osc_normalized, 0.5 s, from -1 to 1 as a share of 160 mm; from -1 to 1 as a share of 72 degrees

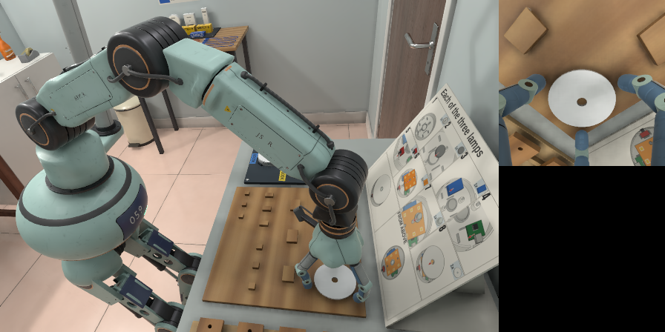R 593 -165 29, -1 0 -100, 94 35 -1, 92, tips 0 -54 147, 46 27 147, -47 27 147. Base. Camera 584 -547 617, -25 75 -61, 97 20 -14

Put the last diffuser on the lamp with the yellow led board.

[0.000, 0.000, -0.051, 0.000, 0.000, 0.000, -0.29, 0.000, 0.000, 0.000, 0.000, 0.000, 0.000, 0.000, 0.000, 0.000, 0.000, 0.000, 0.000]
